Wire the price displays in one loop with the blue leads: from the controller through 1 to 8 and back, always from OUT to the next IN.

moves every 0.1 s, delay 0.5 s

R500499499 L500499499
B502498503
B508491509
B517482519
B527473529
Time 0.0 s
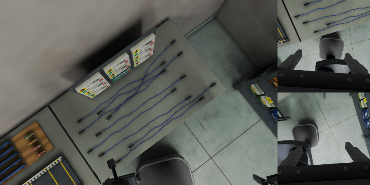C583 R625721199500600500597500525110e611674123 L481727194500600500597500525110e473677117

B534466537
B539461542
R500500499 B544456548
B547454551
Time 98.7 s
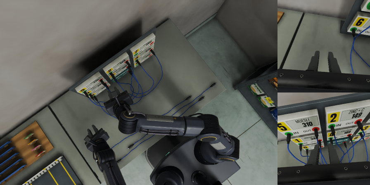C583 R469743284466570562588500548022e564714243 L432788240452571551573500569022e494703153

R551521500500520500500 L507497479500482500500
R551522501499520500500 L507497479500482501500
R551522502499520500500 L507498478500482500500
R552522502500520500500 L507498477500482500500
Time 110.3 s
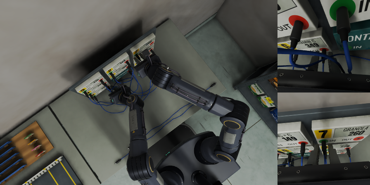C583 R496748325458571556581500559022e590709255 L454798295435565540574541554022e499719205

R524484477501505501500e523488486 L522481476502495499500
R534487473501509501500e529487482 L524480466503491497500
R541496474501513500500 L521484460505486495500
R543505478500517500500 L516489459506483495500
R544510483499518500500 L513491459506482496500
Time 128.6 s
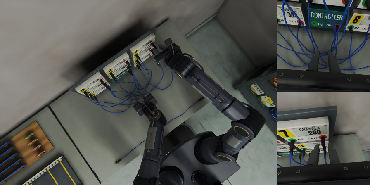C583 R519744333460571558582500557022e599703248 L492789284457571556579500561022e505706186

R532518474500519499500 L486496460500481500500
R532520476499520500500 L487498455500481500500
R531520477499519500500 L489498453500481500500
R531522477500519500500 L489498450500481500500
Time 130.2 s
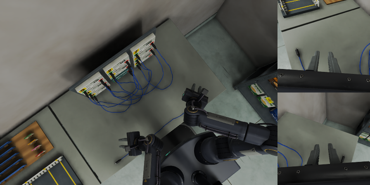C583 R572772292531571564589501455022e621699232 L471785218430571490485499599022e506699160

R510541492500513500500 L498533483499487500500
R505533496499509500500 L499530493500491500500
R502523498499505500500 L500521498500495500500
R501510499500502501500 L501510499500498500500
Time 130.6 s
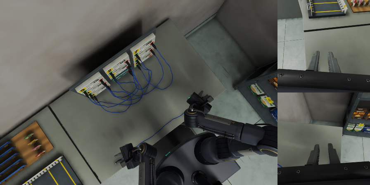C583 R583785284547571552574500433022e618699232 L467788198436571472459500591022e505700152

R500503499
hold
L501499500
hold
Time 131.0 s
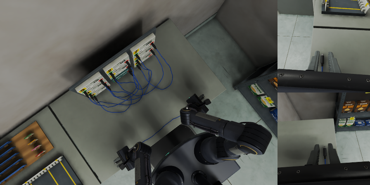C583 R587800281556570544562499421022e601699234 L465800192441571461444500583022e503700162

hold
L501499500
R501500500
hold
hold
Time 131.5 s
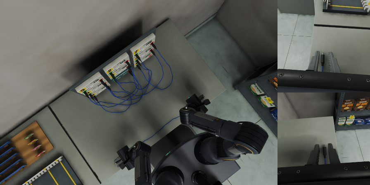C583 R587802281556571543561500421022e598699234 L466802192442571460444500583022e503701165

hold
R501507499 L501508499500499500500
R501515499 L501516499
R501520500 L500520498500499501500
R501520500 L500519498501499501500
R501518499 L501517498501499500500
R501513499e482505500 L501513499
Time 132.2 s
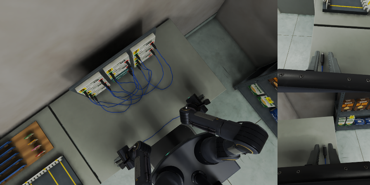C583 R587802281556571543561500421022e598699234 L466802192442571460444500583022e503701165

R501508499 L501508499
hold
hold
R501500499500500500478 L501500500500500500478
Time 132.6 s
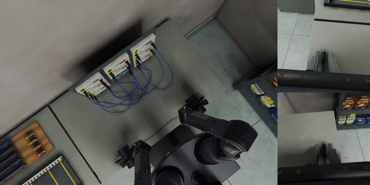C583 R587810281556571543561500421022e590701236 L466810192442571459442499582022e502702173

hold
hold
hold
R500500500
hold
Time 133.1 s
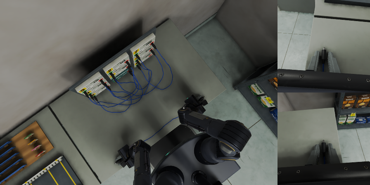C583 R587813281556571543561500421021e585702236 L466813192442571459442499581022e501703177

hold
hold
R499492500500498501500 L500492501501502500500
R498483500500495500500 L502483503501505500500
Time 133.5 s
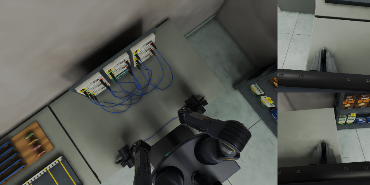C583 R588813281556570543561500421011e585702236 L466813192442571459442500581011e502704177

R497471501500490499500 L506471507500510500500
R493466504499486499500 L508465514500515500500
R487469509498483498500 L509468524500518500500
R482477513498481496500 L509476531500518500500
R478483517498480495500 L509482537500519500500
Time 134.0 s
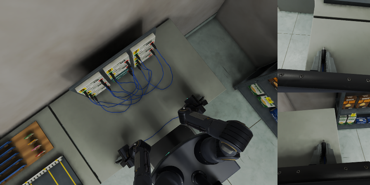C583 R587811281555571544563500422011e586702235 L466811192442571460444499583010e502703176

R478486517498481495500 L510484537500519501500
R478487517498481495500 L510486538500519501500
R477488517499481495500 L510487539500519500500
R476490518499481495500 L510489540500520500500
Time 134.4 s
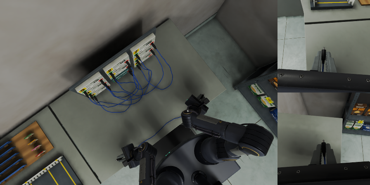C583 R583799284546571554578497437011e602698233 L469799200435571474463500593010e504700162

R476492518499482495500 L509490540500519500500
R475493519499481495500 L509492542501519500500
R474494519500481495500 L510494543501519500500
R473495520500481495500 L510495545501520500500
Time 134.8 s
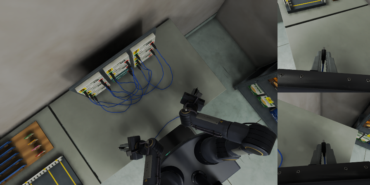C583 R573793291535570563592489462011e605698233 L473792216430571493490500599010e506699161

R472497521500481495500 L510496546500520500500
R472499522501481495500 L509498545500519500500
R472500522501481494500 L509500547501519500500
R471500522501481494500 L509501549501519500500
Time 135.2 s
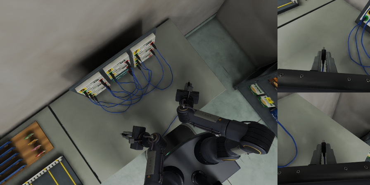C583 R563790299522568569597481488011e604699234 L477789234431571512517500598010e506700164

R470501523502481495500 L509501549501519500500
R468502524502481495500 L509501547500519500500
R466504525502481495500 L509501545500519500500
R466506525501484496500 L507500536501516500500
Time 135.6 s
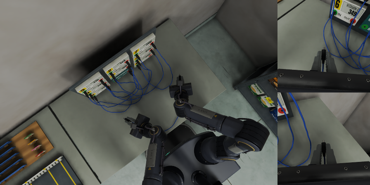C583 R551789309508567574595473514011e600700236 L481788253437571531544500590010e507701171

R467507524501487497500 L505500525501513500500
R469508521501491498500 L503500514501509500500
R471508520501494499500 L502499507500506500500
R476508516501496500500 L501499502500504500500
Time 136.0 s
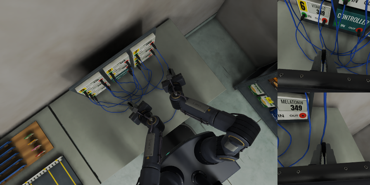C583 R537790319493566575585465539011e593702241 L484788274448571547567500574010e505703180

R483506511501497500500 L501499500500503500500
R491502505
hold
hold
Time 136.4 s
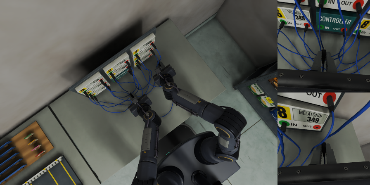C583 R523794329483565574575460552011e584707247 L486789284457571556579499562010e503706185

R501500499
hold
hold
L500500498
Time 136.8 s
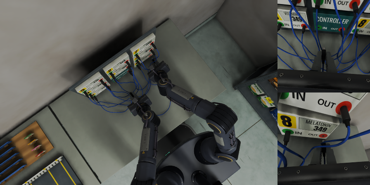C583 R517796334481565574574460554011e577711251 L486789285459571557581500559010e503706185

hold
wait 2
R499502504
R498505508
R496505509
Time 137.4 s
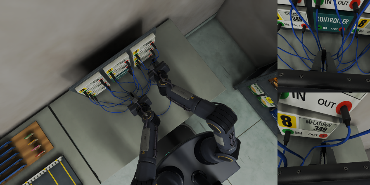C583 R517796334481565574574460554011e577711251 L486789284459571557581500559010e503706185

R496502507
R495500506
R495500507
R493499509
R492499511
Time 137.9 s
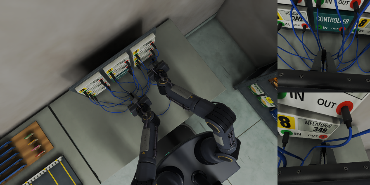C583 R516797335481565574574460554011e576712252 L486789284459571557581500559010e503706185

hold
R495499508
hold
hold
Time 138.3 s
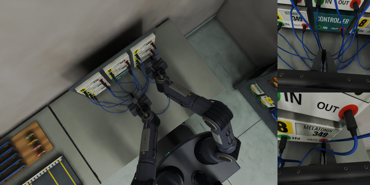C583 R515798338481565574574460554011e574714254 L486789284459571557581500559010e503706185

R499499502501500501500
R502499498500500500500
R502499497
hold
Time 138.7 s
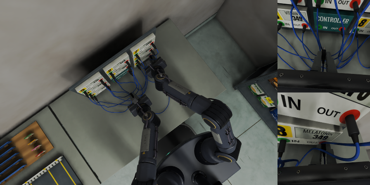C583 R514798340482566573574460554011e574715256 L486789284459571557581500559010e503706185

L501498498
hold
hold
hold
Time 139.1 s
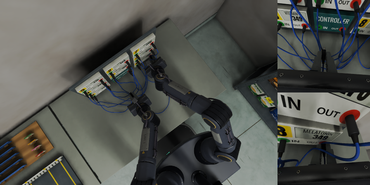C583 R514798340482566573574460554011e574715256 L486789285459571557581500559010e502706185

R502499498500500500511
hold
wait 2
R501497495
R503492490
